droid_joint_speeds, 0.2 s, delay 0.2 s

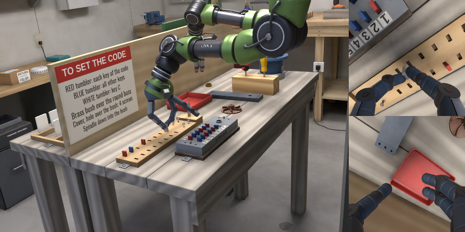R joints 14 -1 103 -34 -80 -122, 466 -380 150, 0 0 -100, -29 96 0, 45, tips 0 -31 145, 12 30 146, -12 30 146. L joints -28 8 79 -34 -70 -118, 505 55 71, -8 3 -100, 88 46 -5, 45, tips 0 7 145, 12 -103 128, -12 -7 144. Torso joints 776. Base. Camera 197 1098 490, 24 -91 -34, -97 -22 -10

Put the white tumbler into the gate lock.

[0.00, 0.00, 0.00, 0.00, 0.00, 0.00, 0.64, 0.000, 0.000, 0.000, 0.000, 0.000, 0.000, 0.000, 0.000, 0.000, -0.45, -0.37, 0.43, -0.09, -0.30, 0.34, 0.76, 0.000, 0.000, 0.000, 0.000, 0.000, 0.000, 0.000, 0.000, 0.000, 0.000, 0.000, 0.000, 0.00]
